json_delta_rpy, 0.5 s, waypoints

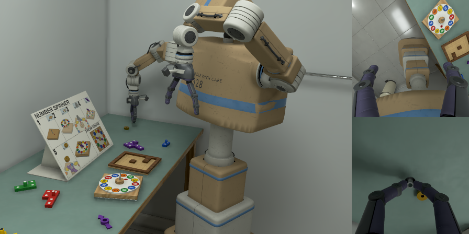R -57 -711 44, 0 1 -100, 40 92 1, 8, tips 0 -13 145, 0 12 146. L 281 41 372, 0 0 -100, 0 -100 0, 126, tips 0 75 146, 0 -74 147. Base. Camera 1119 931 723, -64 -70 -31, -75 66 5

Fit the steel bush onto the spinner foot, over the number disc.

{"right": {"position": {"x": 46.2, "y": 53.4, "z": 69.4}, "rotation": {"roll": 0.1, "pitch": -0.1, "yaw": 6.1}, "grip": 0.00, "thumb": {"thumb_x": 0.0, "thumb_y": 8.1, "thumb_z": -3.2}, "index": {"index_x": 0.0, "index_y": -11.7, "index_z": -4.7}}, "left": {"position": {"x": -0.3, "y": 0.5, "z": 0.3}, "rotation": {"roll": -0.1, "pitch": -0.1, "yaw": 0.0}}}
